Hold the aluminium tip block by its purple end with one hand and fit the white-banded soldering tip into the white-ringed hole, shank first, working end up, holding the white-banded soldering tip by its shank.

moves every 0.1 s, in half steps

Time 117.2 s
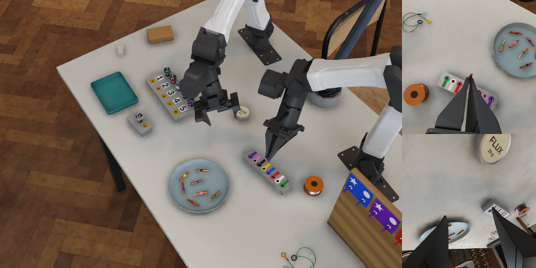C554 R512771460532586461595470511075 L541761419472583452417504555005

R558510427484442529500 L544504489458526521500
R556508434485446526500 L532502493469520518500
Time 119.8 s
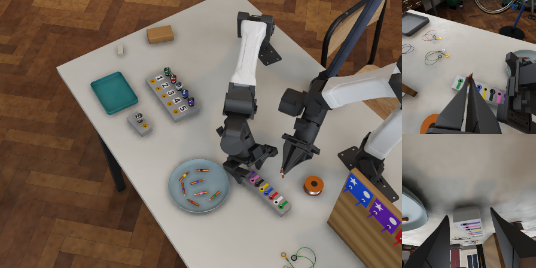C554 R529786423539583461576495564070 L550759408458553426418514556005

R500502500500500500460
R500502500500500500460
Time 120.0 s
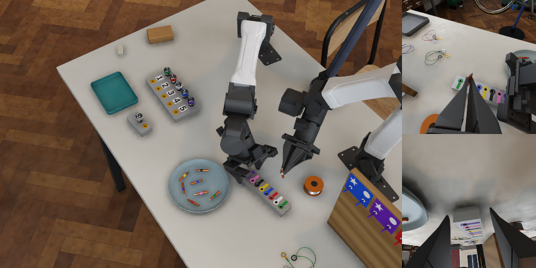C554 R529786423539583461576495564057 L550759408458553426418514556005

R500502500500500500460
R500502500502500499460
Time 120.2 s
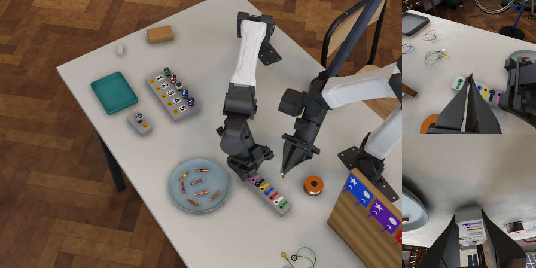C554 R529786423539583460576495564040 L550759408458553426418514556005

hold
hold
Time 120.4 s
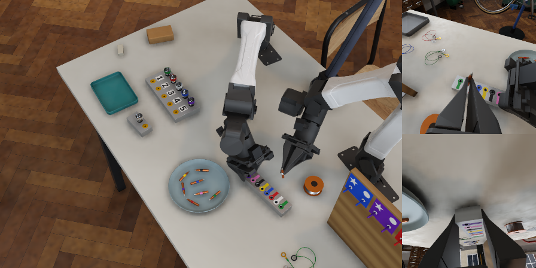C554 R529786423539583461576494564040 L550759408458553426418514556005

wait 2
R502490499497500500500
R504478495495500496500
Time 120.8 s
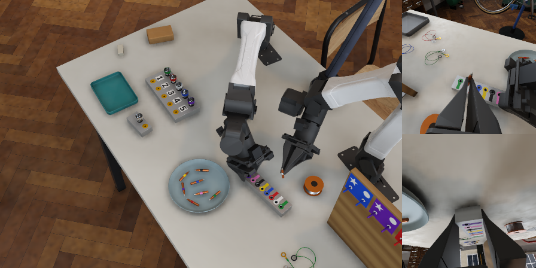C554 R529786423539583461576494564040 L550759408458553426418514556005

R505460494492500493500
R513444490487498490500
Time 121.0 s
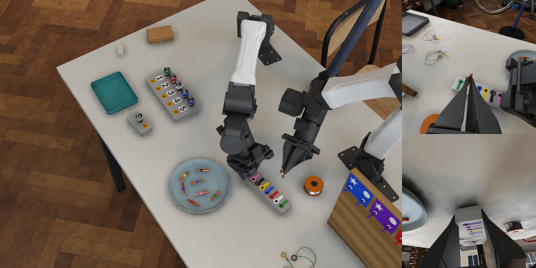C554 R529784424540583461577493564040 L550759408458553426418514556005

R522442496483494483500
R529452506481490477500
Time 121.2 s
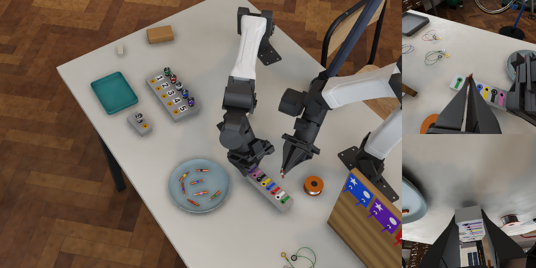C554 R530780424543581459576493564040 L550759408458553426418514556005

R530468513483488477500
R527478513486490481500
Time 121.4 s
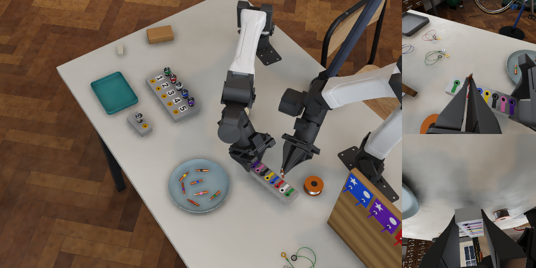C554 R533778427549577458574489567040 L550759408458553426418514556005

R522484506486492485500
R517484500486494488500
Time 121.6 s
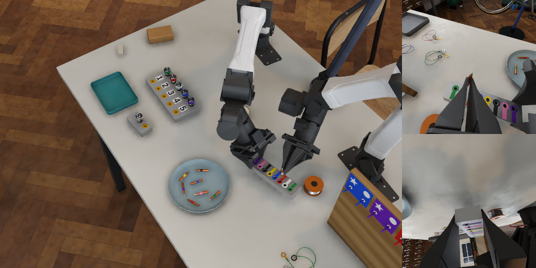C554 R534778429552575459572487568040 L550759408458553426418514556005

R512484493
hold
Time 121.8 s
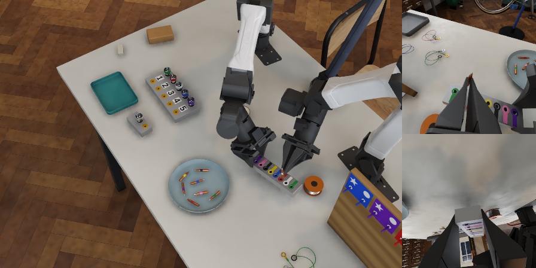C554 R535778430553574458572487569040 L550759408458553426418514556005

hold
hold
L500500500
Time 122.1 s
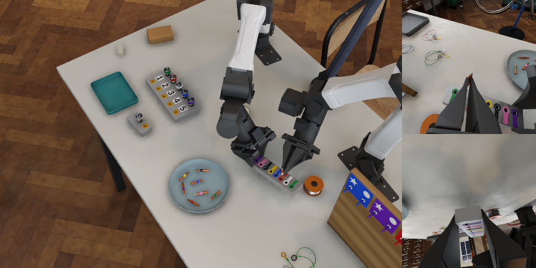C554 R535778430553573458572487569040 L550759408458553426418514556005

L503504500
L506510501500500503500
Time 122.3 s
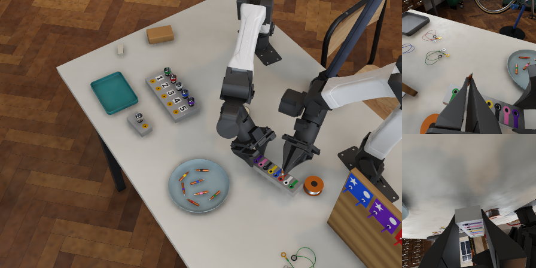C554 R535778430553573458572487569040 L550760408458553426418514556005

L508516501501500504500
L508520504504500505500
